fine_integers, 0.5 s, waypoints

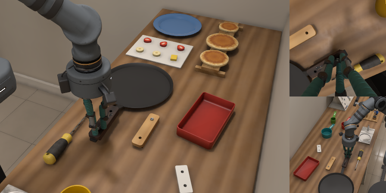R 420 157 64, 0 0 -100, 22 -97 0, 19. Camera 758 -301 647, -30 70 -65, 91 40 1
42045,15689,6370,-31189,-3517,-71,1936

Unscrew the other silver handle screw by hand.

42084,15661,6307,-29709,10060,-43,1639
